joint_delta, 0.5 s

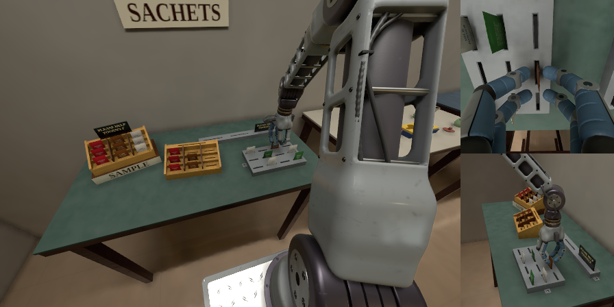R joints 22 33 103 0 44 -22, 808 -206 69, 0 0 -100, 100 0 0, 15, tips 18 -16 147, 18 16 147, -18 16 146, -18 -16 147. Torso joints 370. Camera 306 167 527, 71 -20 -68, -27 -96 0

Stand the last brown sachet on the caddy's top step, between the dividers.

R499503503500493501489t500505500i500494499m500497500r500505500
